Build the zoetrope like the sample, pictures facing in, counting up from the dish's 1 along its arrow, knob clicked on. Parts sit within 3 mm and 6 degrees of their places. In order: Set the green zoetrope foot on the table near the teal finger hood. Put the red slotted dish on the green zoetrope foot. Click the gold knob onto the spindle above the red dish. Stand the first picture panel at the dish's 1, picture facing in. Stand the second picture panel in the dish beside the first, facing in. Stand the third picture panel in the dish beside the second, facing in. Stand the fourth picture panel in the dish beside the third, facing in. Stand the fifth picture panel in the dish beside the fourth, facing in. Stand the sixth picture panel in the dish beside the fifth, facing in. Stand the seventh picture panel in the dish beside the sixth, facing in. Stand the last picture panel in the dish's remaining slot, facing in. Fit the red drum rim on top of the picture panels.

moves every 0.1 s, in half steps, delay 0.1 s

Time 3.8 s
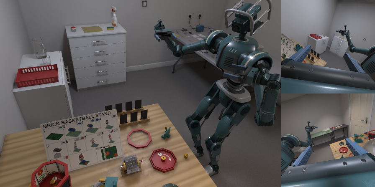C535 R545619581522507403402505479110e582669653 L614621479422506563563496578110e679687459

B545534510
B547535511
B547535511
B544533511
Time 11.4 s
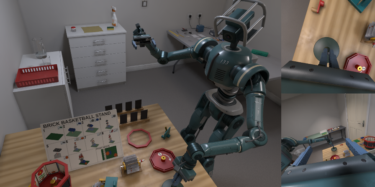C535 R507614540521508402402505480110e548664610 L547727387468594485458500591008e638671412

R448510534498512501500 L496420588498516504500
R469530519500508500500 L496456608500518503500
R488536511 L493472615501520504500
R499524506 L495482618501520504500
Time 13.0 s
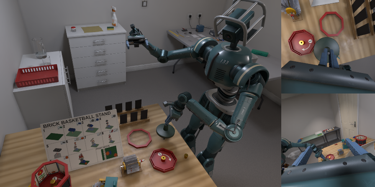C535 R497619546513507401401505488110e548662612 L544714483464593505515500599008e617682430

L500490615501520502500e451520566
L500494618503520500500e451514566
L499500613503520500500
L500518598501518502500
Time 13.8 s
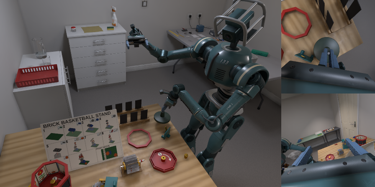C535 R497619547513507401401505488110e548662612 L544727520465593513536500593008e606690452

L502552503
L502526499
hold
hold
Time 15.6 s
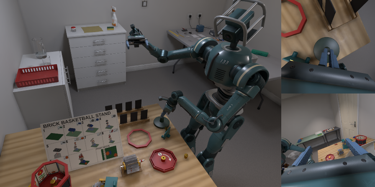C535 R497619547513507401401505488110e548662612 L544738521466593514536500593008e609692454

L502502499
L502490499
L502490499
hold
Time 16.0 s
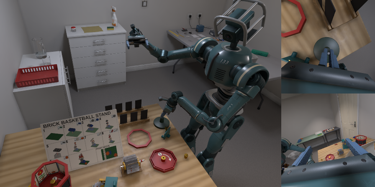C535 R497619547513507401401505488110e548662612 L544738521466593513536500593008e609692454

hold
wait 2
L501500502500500500522
hold
L503502498498500501500
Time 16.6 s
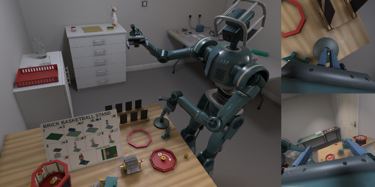C535 R498619547513507401401505488110e548662612 L544738522465593514536500593016e609692454

hold
L503502498
L502478499
L502450496500500500520
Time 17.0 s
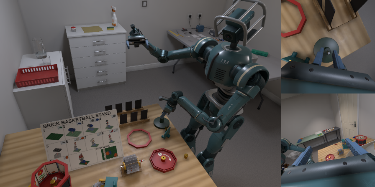C535 R498619547513507401401505488110e548662612 L544736521465593513536501593030e608692454

L501434477500494500500
L501434453499488498500
L503458424500482497500
L505488403499476498500
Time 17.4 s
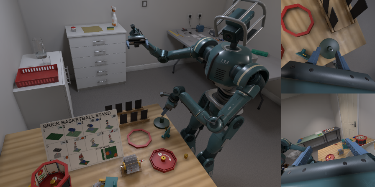C535 R498619547513507401401505488110e548662612 L544724515465593511531500595050e607689450

L506508391499472498500
L504512392499472498500
L504514392500474500500
L506514393500474500500
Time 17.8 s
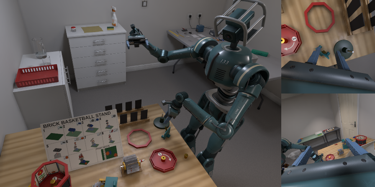C535 R498619547513507401401505488110e548662612 L545726492464593504511500599050e615688438

L506512391499472498500
L507512392499472498500
L504512392499472498500
L504514392499474498500
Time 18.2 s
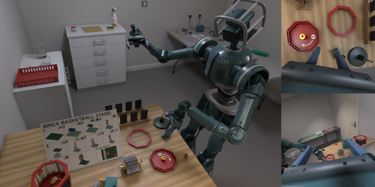C535 R498619547513507401401505488110e548662612 L547728469465593497491500600050e626685427

L504518394500474500500
L502522398500474500500
L494536419499480498500
L488550445499488498500
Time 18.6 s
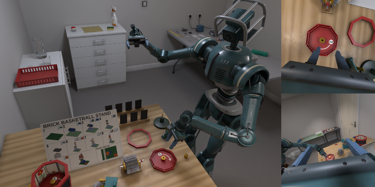C535 R498619547513507401401505488110e548662612 L547732446466594490472500596050e634682421

L484554470500494500500
L484550484
L489532495500498500500
hold
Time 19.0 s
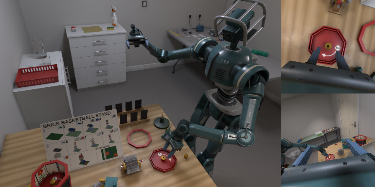C535 R498619547513507401401505488110e548662612 L544744440467594489468500595050e633684423

hold
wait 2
L500500500
L499500498
L498500497
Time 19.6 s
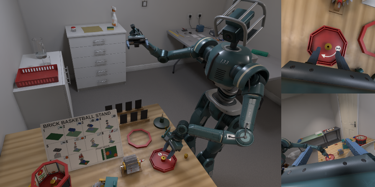C535 R498619547513507401401505488110e548662612 L544744440468594488468501595050e633684423

hold
hold
hold
L492522499
L485544496
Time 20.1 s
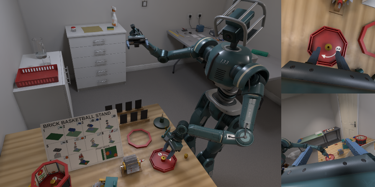C535 R498619547513507401401505488110e548662612 L543744440467594488468501595050e633684423

L482552495
L484546494
L492528496
hold
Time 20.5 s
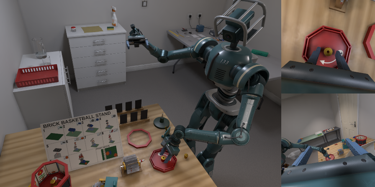C535 R498619547513507401401505488110e548662612 L540753439468594488468501595050e630687427

L500500500
L500500500500500500460
L500500500500500500460
L500500500500500500460
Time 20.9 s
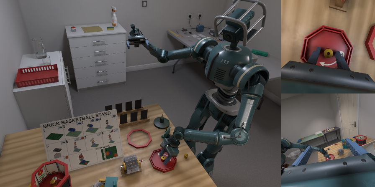C535 R498619547513507401401505488110e548662612 L540755439467594488468501595044e629687427

L500500500500500500461
hold
hold
hold
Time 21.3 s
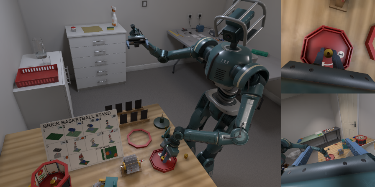C535 R498619547513507401401505488110e548662612 L540755439467594488468501595026e629687427

hold
L500470500
L501440504501502502500
L503414518501508502500
L509408537500518500500
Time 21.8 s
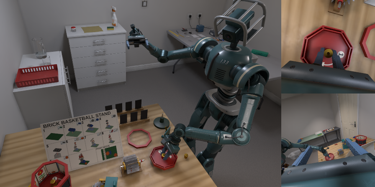C535 R498619547513507401401505488110e548662612 L540744441467594490470500595026e630685424

L513418564500530500500
L518434585500540500500
L522444597500544500500
L522448597500544500500
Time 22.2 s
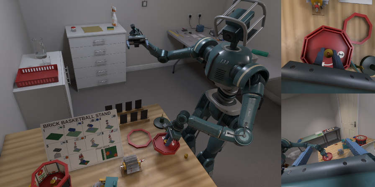C535 R498619547513507401401505487110e548662612 L544729457465594498496500600026e629681422

L523450599501544502500
L522454597503544500500
L519474587502540499500
L516500572500534500500
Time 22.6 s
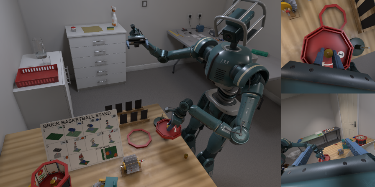C535 R498619547513507401401505487110e548662612 L548721475466594509524499597026e626681423

L511524544500520500500
L505536521501508502500
L501526504
L500510500
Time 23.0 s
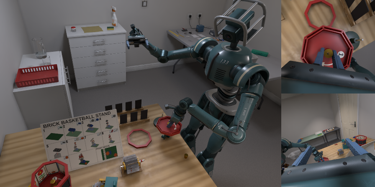C535 R498619547513507401401505488110e548662612 L550726483467594513536499593026e624683426

L499500498500500500500
hold
L501496504
L495490528
L490484559
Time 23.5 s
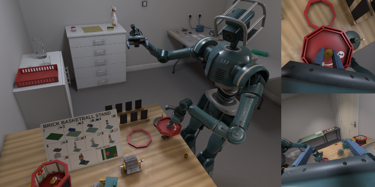C535 R498619547513507401401505488110e548662612 L550726483467594513536499593026e624684426

L485478584
L484476599502500499500
L484474606
L484478606
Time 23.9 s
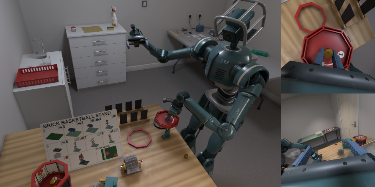C535 R498619547513507401401505488110e548662612 L547722502468594514537499593026e611686440

L486496591
L489520571
L496540542
L498544518
